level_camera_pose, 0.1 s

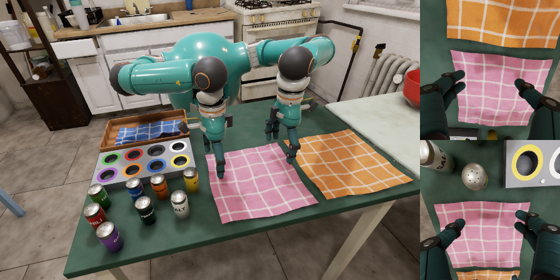R -11 401 430, 0 100 1, -21 -1 98, 88, tips 0 -53 146, 12 52 147, -12 52 147. L 175 405 475, 0 100 0, 22 0 -98, 88, tips 0 53 146, 12 -52 147, -12 -52 146. Base. Camera 480, -4 61 79, 100 6 0
R497600358500600501479499598088t500500500i500500500m500500500 L544601369500600500522500402088t500500500i500500500m500500500 B500500500

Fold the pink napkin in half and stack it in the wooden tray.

R498604356500600500479500598089 L547605367500600499522499402088m500500501
